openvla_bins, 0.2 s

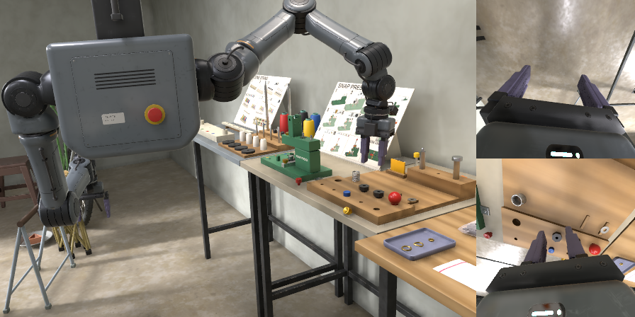R 387 3 1250, 2 96 29, 80 16 -58, 39. L -538 213 1627, 7 96 26, -98 12 -16, 94. Base. Camera 1268, -7 -96 -26

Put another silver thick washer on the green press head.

150 151 101 128 146 131 105 128 128 128 128 128 128 255 128 128 128
